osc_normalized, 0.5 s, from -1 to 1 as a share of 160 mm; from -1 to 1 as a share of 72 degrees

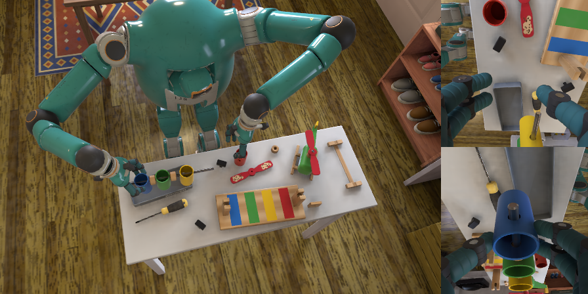R 440 -229 216, 1 42 -91, -100 2 0, 36, tips 0 -27 145, 12 26 146, -12 26 146. L 395 91 242, 1 -18 -98, 100 1 1, 46, tips 0 32 146, 12 -31 146, -12 -31 147. Base. Camera 853 -122 1238, -42 15 -90, 23 97 6

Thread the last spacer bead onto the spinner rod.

[-0.003, 0.147, 0.003, 0.000, 0.000, 0.000, 0.66, 0.000, 0.000, 0.000, 0.000, 0.000, 0.000, 0.000, 0.000, 0.000, -0.157, 0.556, -0.512, 0.140, -0.001, 0.007, 0.27, 0.000, 0.000, 0.000, 0.000, 0.000, 0.000, 0.000, 0.000, 0.000, 0.000, 0.000, 0.000]
